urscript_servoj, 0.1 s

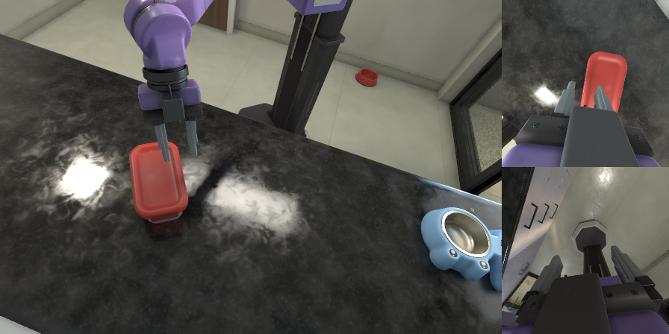R joints 135 18 82 101 98 108 -136, 359 17 1152, 0 0 -100, 0 -100 0, 94. L joints 110 -2 -54 52 54 -72 68, 630 528 975, 5 38 -92, 99 -16 -2, 39. Torso joints 732. Camera 705 856 1404, -35 -47 -81, -89 44 13
servoj([2.3552, 0.3157, 1.4252, 1.7601, 1.7152, 1.8913, -2.3658]) # right
rq_move(0) # right
servoj([1.9121, -0.0379, -0.9339, 0.9139, 0.9477, -1.2581, 1.1839]) # left
rq_move(149) # left
set_torso([0.732])

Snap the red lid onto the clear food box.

servoj([2.3564, 0.3170, 1.4261, 1.7615, 1.7155, 1.8915, -2.3652]) # right
servoj([2.0684, -0.1558, -0.9470, 1.1454, 0.9511, -1.2512, 1.1029]) # left
rq_move(99) # left
